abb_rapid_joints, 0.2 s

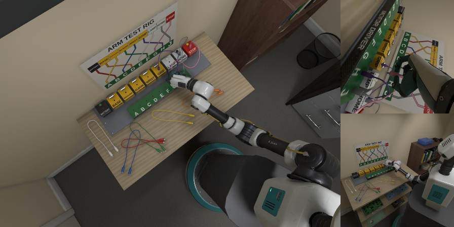R joints 25 10 88 3 -39 -66, 663 -355 136, 64 -64 -42, 71 70 3, 1, tips 18 34 106, 24 55 108, 6 45 63, -10 43 56, -22 42 51. Torso joints 312. Base. Camera 486 22 1096, 8 -17 -98, -88 -48 1
MoveAbsJ [25.1,10.0,88.2,2.6,-38.8,-65.7], vmax, fine, tool0;
g_MoveTo 1.1;
Set_thumb [17.8,34.2,106.1];
Set_index [24.3,55.4,107.6];
Set_middle [6.2,45.3,63.1];
Set_ring [-9.8,43.3,55.5];
Set_little [-21.8,41.9,50.8];
Set_torso [312.3];
Set_base [0.0,0.0,0.0];

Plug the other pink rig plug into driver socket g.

MoveAbsJ [23.6,7.3,83.9,-1.2,-32.0,-65.5], vmax, fine, tool0;
g_MoveTo 0.0;
Set_thumb [20.3,41.2,101.7];
Set_index [21.2,46.0,101.7];
Set_middle [6.2,45.4,63.1];
Set_ring [-10.0,42.7,55.7];
Set_little [-21.3,41.4,51.2];
